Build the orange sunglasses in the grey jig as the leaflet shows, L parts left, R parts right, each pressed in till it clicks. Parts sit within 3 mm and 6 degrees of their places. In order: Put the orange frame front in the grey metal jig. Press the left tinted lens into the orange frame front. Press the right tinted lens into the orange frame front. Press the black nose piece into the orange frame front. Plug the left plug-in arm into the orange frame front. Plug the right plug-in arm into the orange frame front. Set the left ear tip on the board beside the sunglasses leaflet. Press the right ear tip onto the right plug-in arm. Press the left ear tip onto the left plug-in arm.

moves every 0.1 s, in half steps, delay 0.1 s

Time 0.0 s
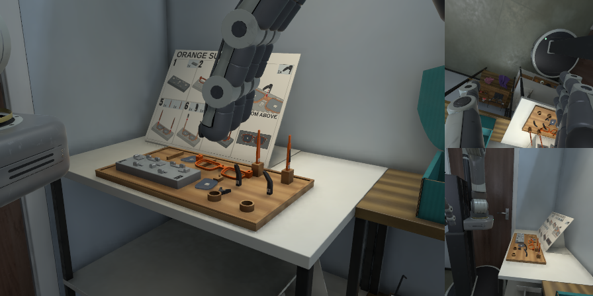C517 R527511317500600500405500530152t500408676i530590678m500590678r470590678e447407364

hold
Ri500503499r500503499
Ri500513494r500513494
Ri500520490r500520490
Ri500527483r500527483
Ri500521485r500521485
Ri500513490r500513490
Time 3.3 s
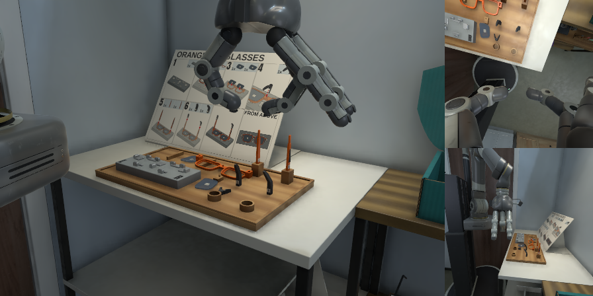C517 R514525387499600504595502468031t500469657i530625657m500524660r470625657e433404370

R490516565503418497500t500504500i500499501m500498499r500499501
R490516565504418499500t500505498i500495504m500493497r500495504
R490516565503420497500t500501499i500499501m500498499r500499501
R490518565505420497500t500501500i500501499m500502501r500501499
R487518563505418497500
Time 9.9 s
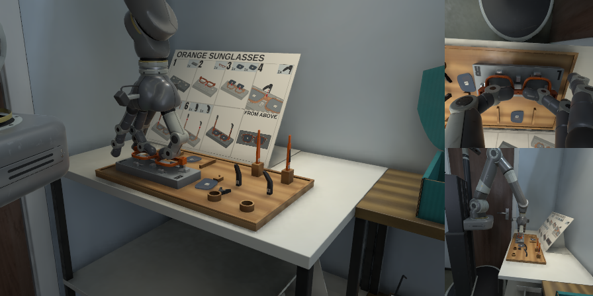C517 R468562447500600499418501558015t500478658i530603673m500517660r470603673e446411396

R502510500
R500506498
R500502500
hold
hold
Rt500502499m500497499
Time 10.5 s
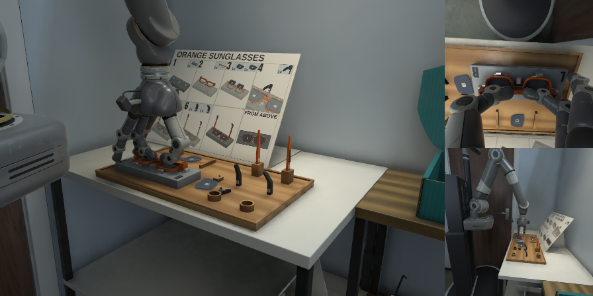C517 R469564447500600498418501557015t500479658i530603673m500517660r470603673e448412398

Rt500501500m500499500
Rt500499500m500501500
Rt500497500m500502500
Rt500496500m500504500
Rt500495500m500505500
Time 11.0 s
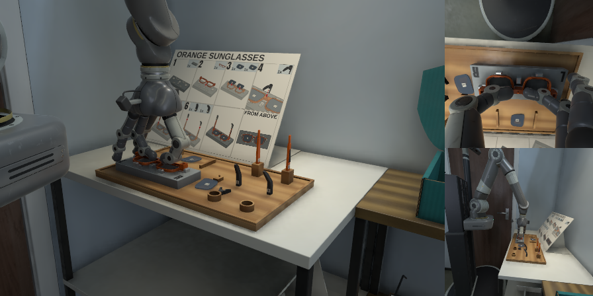C517 R469564447500600498418501558018t500477658i530603673m500518660r470603673e448412398

Rt500495500i500511493m500507500r500511493
Rt500497500i500516489m500505500r500516489
Ri500516489r500516489
Ri500511491r500511491
Ri500507495r500507495
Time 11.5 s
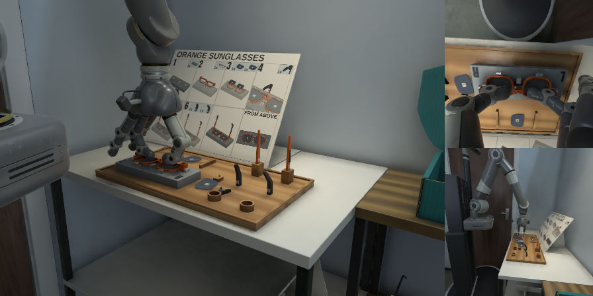C517 R469564447500600498418501558030t500472658i530619662m500525660r470619662e448412398

R500498500
Ri500503498r500503498
hold
R500496500500502500500
R500480498500506502500
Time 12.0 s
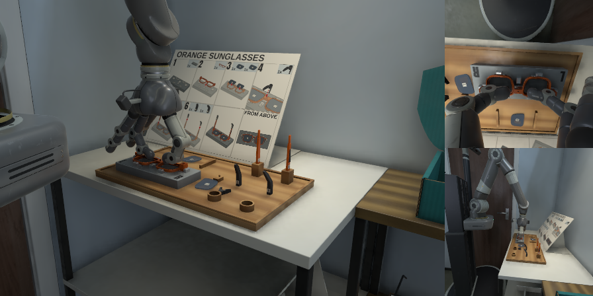C517 R469564447500600498418501558030t500472658i530625657m500526660r470625657e448412398

R501466496501518506500
R501468487503548514500
R503478481505576521500
R505486478503590526500
R504488476499592529500
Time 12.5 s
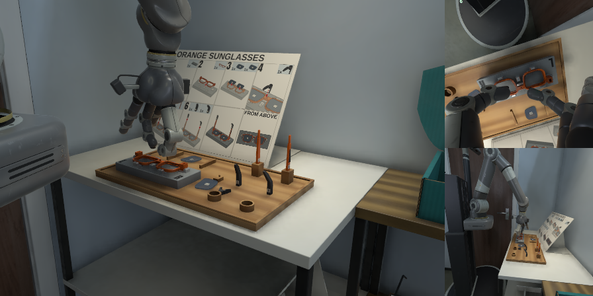C517 R469557444489599504451491587030t500472658i530625657m500526660r470625657e446409391

R504490476494590533500
R504492476490590535500
R504494476487588536500
R504496476483586537500
R505496478477584541500
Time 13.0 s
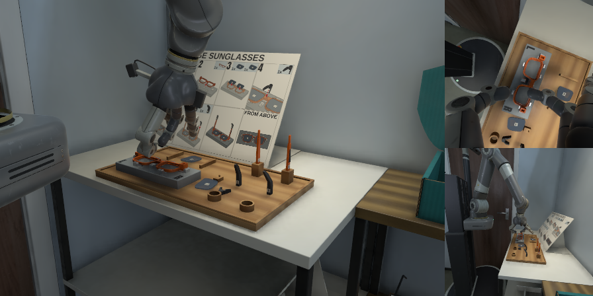C517 R469554438466593515538498593030t500472658i530625657m500526660r470625657e450410387

R503496479475580541500
R501496481478566536500
R502496485481550530500
R501498489486532520500
R500500494492516510500
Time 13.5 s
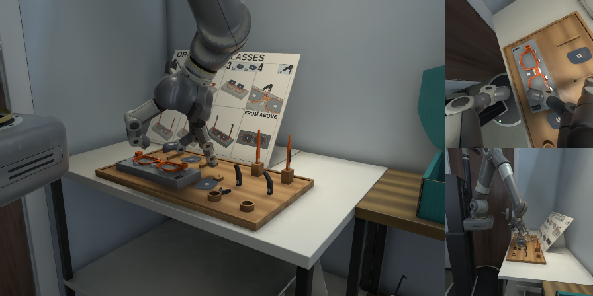C517 R470553433450583524580534550030t500472658i530625657m500526660r470625657e458413388

R499500496497506505500
R500500500
hold
hold
R498516499
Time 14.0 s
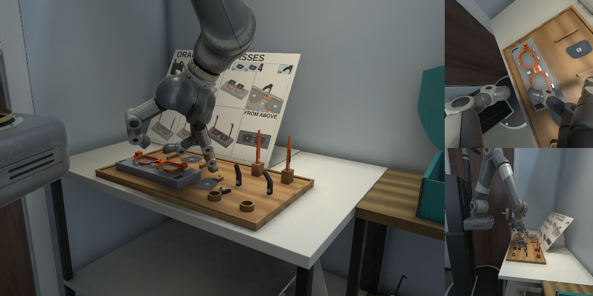C517 R470553433448582525581538545030t500472658i530625657m500526660r470625657e459414388

R495530497
R491524490
R485508481
R480502476
R478502479
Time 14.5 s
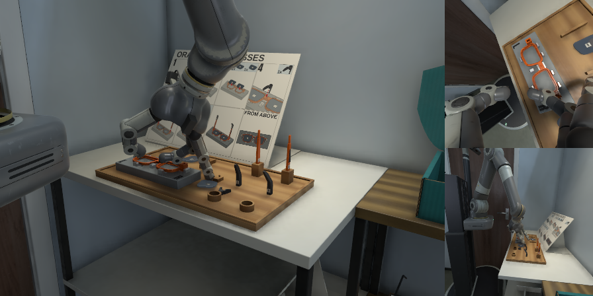C517 R467557430449582525581537546030t500472658i530625657m500526660r470626656e461415389

R479500481r500499501
R480498478
R488486486
R499474496
R500474502
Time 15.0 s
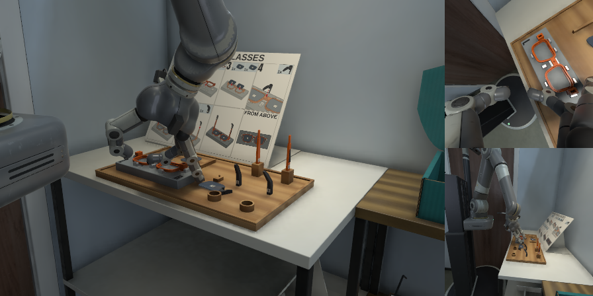C517 R463556425449582525581537545030t500472658i530625657m500526660r470625656e457412386

R500484502
R502492501
hold
hold
hold
R513502503498498492500t500494500m500506500
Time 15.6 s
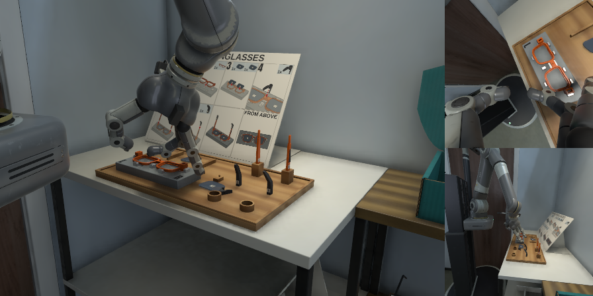C517 R463552425448582525581537545030t500472658i530625657m500526660r470625657e454411385

R530506503496494484500
R544510501494492477500
R554512501493490471500
R559512504492488467500
R559512504489488466500
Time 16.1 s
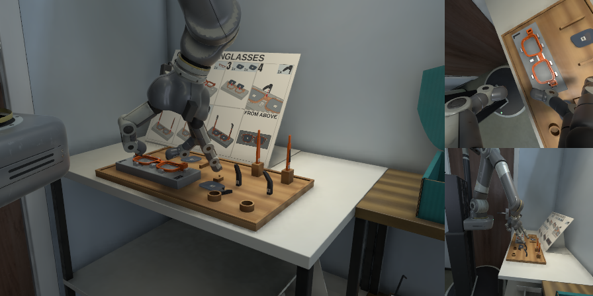C517 R473554426461590519583526549041t500467658i530625657m500531661r470625657e452410385

R558516502489488466500
R558520502490488468500
R559524504488488468500
R557526504488490468500
R542526504490490476500
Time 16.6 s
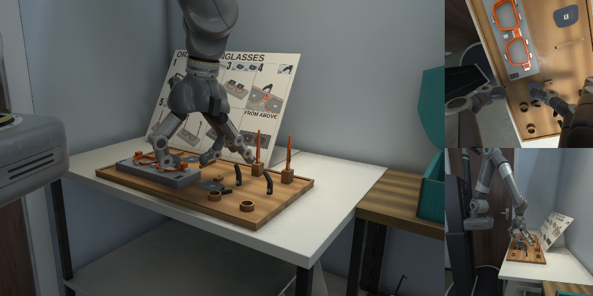C517 R489560426488599507582506557042t500466658i530625657m500532661r470625657e450411390

R529526501494494483500
R516520500497496488500
R504514499
R500506498500500498500
hold
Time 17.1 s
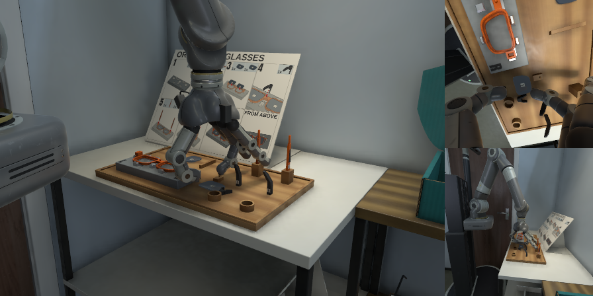C517 R497565427501600501579498561042t500466658i530625657m500532661r470625657e452413396

R500500500
hold
R498496500
R497480495
R490460486500506500500
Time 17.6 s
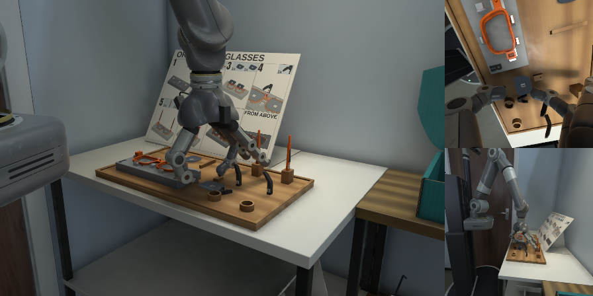C517 R497565427502600501579498561042t500466658i530625657m500532661r470625657e452413396

R476450463500530502500
R465452443500554502500
R469470450500574502500
R480490468499590502500
R493500487499596502500
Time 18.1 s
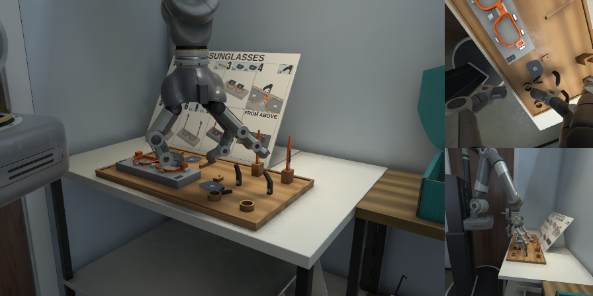C517 R491554416502600502596498528042t500466658i530625657m500532661r470625657e439406385

R502500500499596502500
R505500505499594502500
R509502512499594502500
R513502517500594500500e511506518
R515504519500594500500
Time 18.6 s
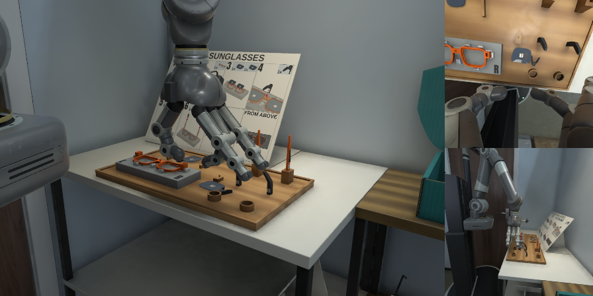C517 R491555416500600500580500440042t500466658i530625657m500532661r470625657e438407387

R517506518500594500500
R518510522498594500500
R517512525498596500500
R516514523500594500500
R518518522500594498500
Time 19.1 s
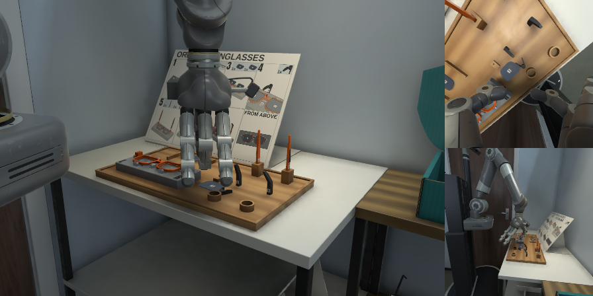C517 R495557422499600499501499400042t500466658i530625657m500532661r470625657e441410396

R518524520498590499500
R515528519500572498500
R509530512500550498500
R505524505500526500500
R502516501500508500500
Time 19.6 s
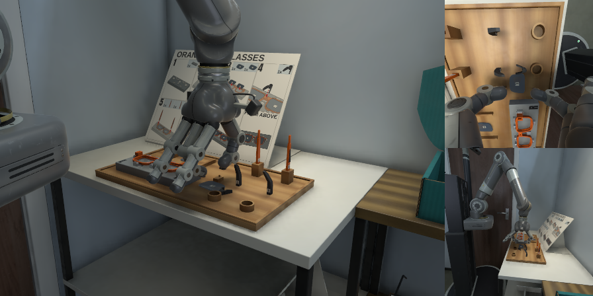C517 R499563427499600498433498426042t500466658i530625657m500532661r470625657e443416410

R500508500
hold
hold
hold
R500516498
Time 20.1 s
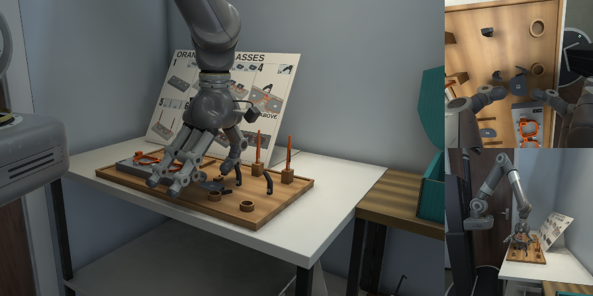C517 R499566427499600498431498428042t500466658i530625657m500532661r470625657e445417412

R500530498
R500528498
R500518500
hold
R500502500
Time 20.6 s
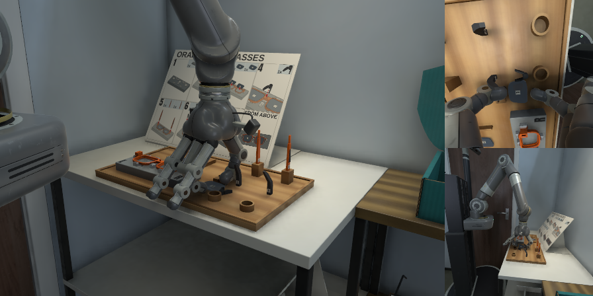C517 R499571427499600498431498428042t500466658i530625657m500532660r470625657e448420415

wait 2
Rt500506500m500495500
hold
Rt500506500m500495500
Rm500495500
Rt500503500m500495500
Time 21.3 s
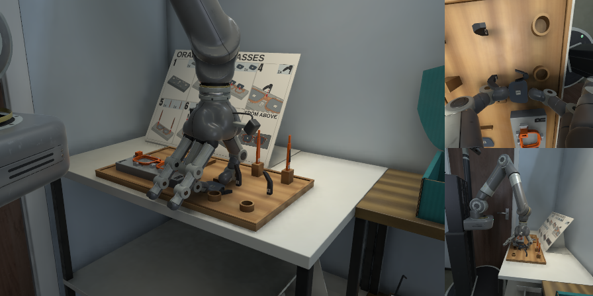C517 R500571427499600499431498428034t500471658i530625657m500527660r470625657e448420414

Rt500498500m500495500
Rt500499500m500499499
Rt500501499i500498501m500497498r500498501
R500502500t500502499i500495504m500496498r500495504
Rt500503499i500493506r500494505
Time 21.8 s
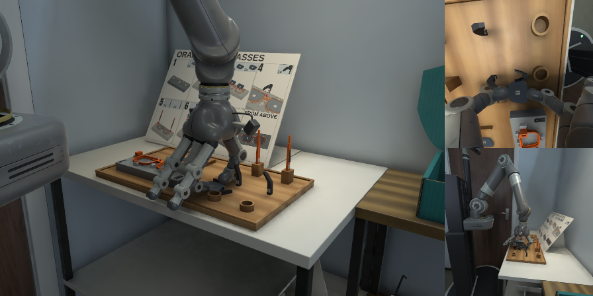C517 R499571427499600499431498428030t500471657i530624658m500524660r470624658e448420414

R498490500i500492506r500492506
R498472500500498500500i500492506r500492506
R491454504500480500500t500503499i500493505m500496499r500492506
R479446514500450500500i500494504r500493505e470466448
R468452520500426500500e474468445
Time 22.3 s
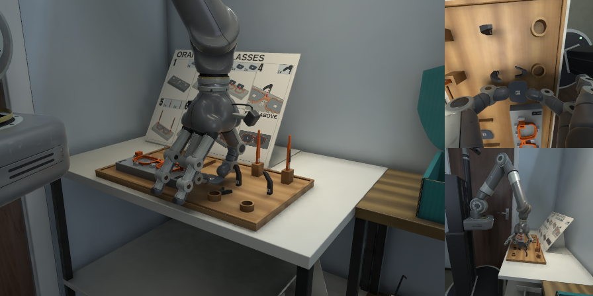C517 R499567427499600499433498426028t500471657i530614666m500523659r470614665e444416411

R465464523502414501500e479476456
R461478524500410502500e486484469
R463486524500410500500
R463490524500410502500
R463496524500412502500
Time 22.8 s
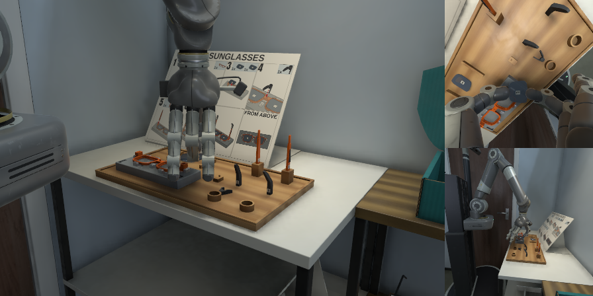C517 R489557434500600499510499401028t500471657i530609669m500523660r470608669e439410399

R463500524502412501500
R461500524502412501500
R460500522502410500500
R463500524502410500500
R463500524500412500500
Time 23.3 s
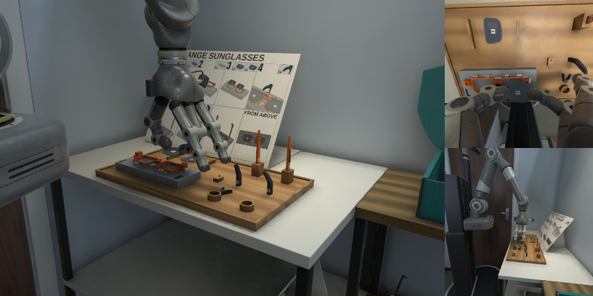C517 R479556439500600500577500436028t500471657i530609669m500523660r470608669e437409396

R462500522500412500500
R460502522500412500500
R462504522500410500500
R463508524500410500500
R463510524502412500500
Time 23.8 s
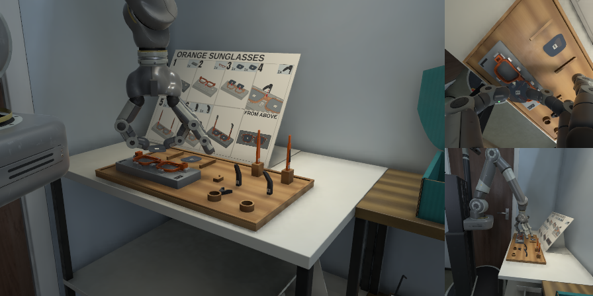C517 R468557446501600500596499526028t500471657i530609669m500523660r470608669e436409396

R466512521502424500500
R475512515500442500500
R486512510500464500500
R493512504500484500500
R498510500500494500500
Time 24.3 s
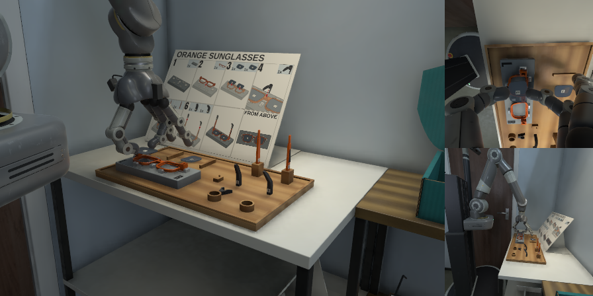C517 R460560451501600501562498578028t500471657i530609669m500523660r470608669e438410399

hold
R500500500
hold
hold
R500506502500506502500
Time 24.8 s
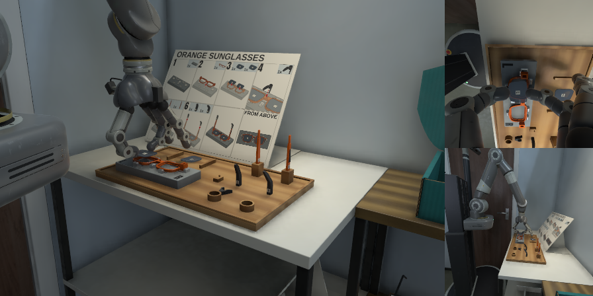C517 R460561451501600501560498580028t500471657i530609669m500523660r470608669e438410400

R502510501500512502500
R502512501
R500510500
hold
hold
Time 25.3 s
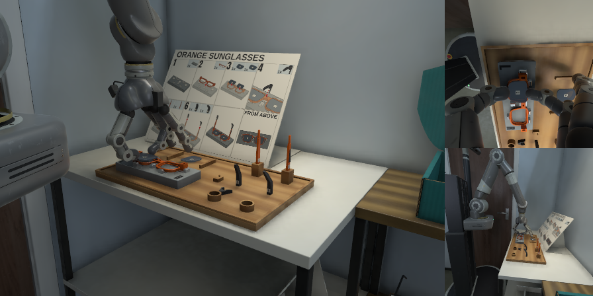C517 R460564452500600501564499577028t500471657i530609669m500523660r470608669e439411402

hold
Rt500502499m500498499
Rt500501500m500499500
Rt500498500m500502500
Rt500497500m500503500
Rt500496500m500504500
Rt500498500i500504497m500504500r500505497
Rt500500501i500510493r500510493
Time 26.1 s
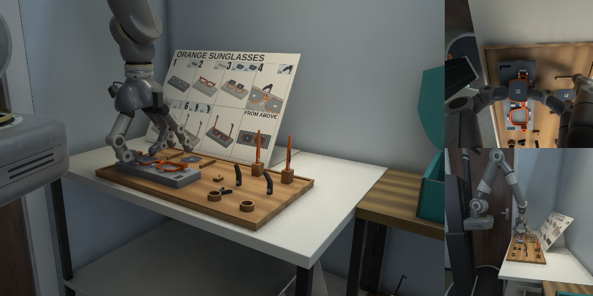C517 R460564452500600501564499577033t500469657i530609669m500525660r470608669e439411402

Rt500501500i500512492r500512491
Rt500501500i500510493r500510492
Ri500506495r500507494
hold
Ri500502498
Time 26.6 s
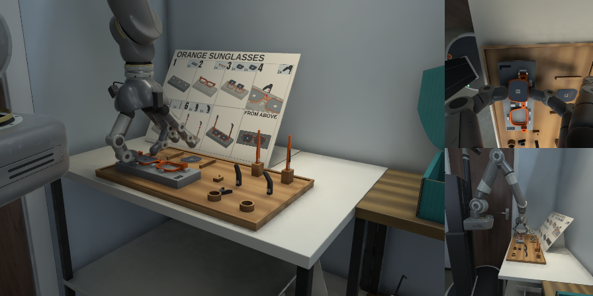C517 R460564452500600501564499577036t500469657i530623659m500528660r470622659e439411402

Ri500504496r500501499
R500500500502502500500t500505500i500503497m500495500
R500496500502506500500
R500494500500510500500m500495500
R502496500500514500500t500503500m500495500
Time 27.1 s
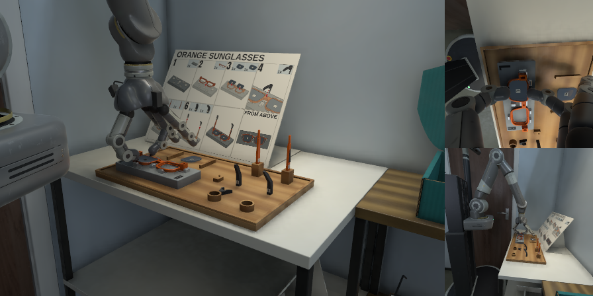C517 R460563452500600502566498575028t500473657i530621660m500524660r470624657e439411401

R502498500500520498500m500495500
R501498498500524498500t500503500m500495500
R501500498500526498500t500504500m500495500
R503500497500528498500t500504500m500495500
R501500498501528498500t500504500m500495500
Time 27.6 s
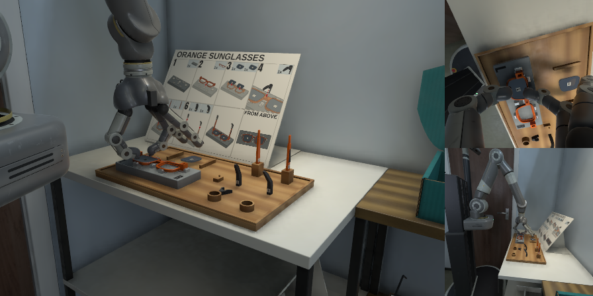C517 R460563451502600502581497559017t500477658i530621661m500517660r470624657e437411401

R501500498501526498500t500504500m500495500
R502500500500524500500t500504500m500495500
R502502500500522500500t500505499m500495500
R502502500500518498500t500505499m500495500
R500502498500512498500t500505500
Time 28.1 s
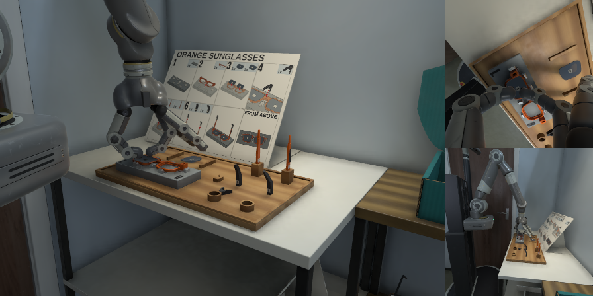C517 R461563451503600502592496540005t500482658i530621661m500510660r470624657e435411402

R500508500500506500500t500504500
R500516500t500504500
R500524500t500505500
R500534500
R502540500
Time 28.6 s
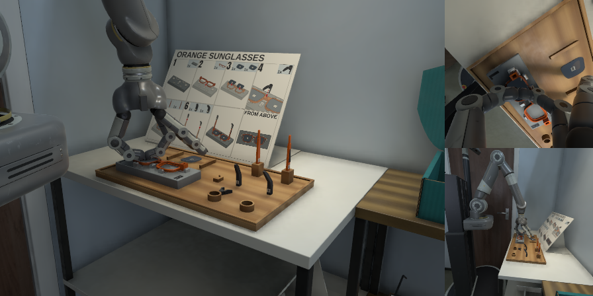C517 R461565451504600501594496534000t500488656i530621661m500508659r470624657e435411404

hold
R504526499t500500504
R504508499
R504500499t500496504m500503503
R502502500t500499501i500503498m500499500r500498502
